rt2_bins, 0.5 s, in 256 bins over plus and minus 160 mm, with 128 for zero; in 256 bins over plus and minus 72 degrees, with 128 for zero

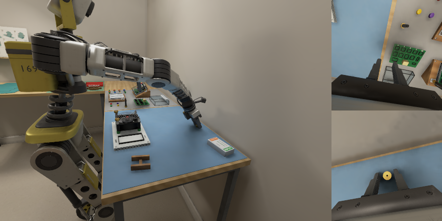R 642 -43 17, 50 1 -87, 2 -100 0, 38. L 372 350 152, 14 0 -99, -2 100 0, 31. Base. Camera 190 -723 399, 32 88 -36, 94 -33 5

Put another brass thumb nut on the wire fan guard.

0 125 129 134 128 128 129 254 128 128 128 128 128 128 183 128 128 128
